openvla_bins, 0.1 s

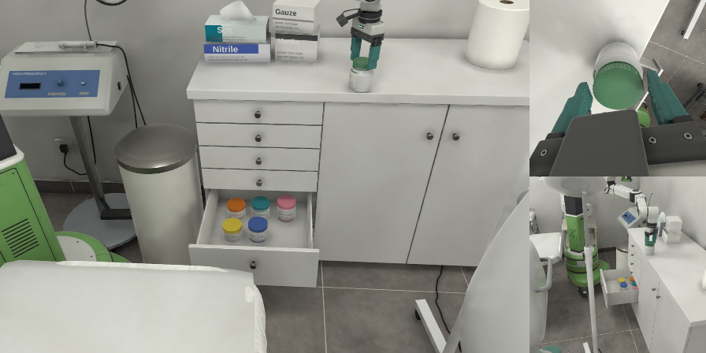R 304 -357 1359, 1 80 61, 47 53 -70, 72. Camera 1205, -1 -80 -61

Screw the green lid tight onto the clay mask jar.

128 123 125 128 128 128 129
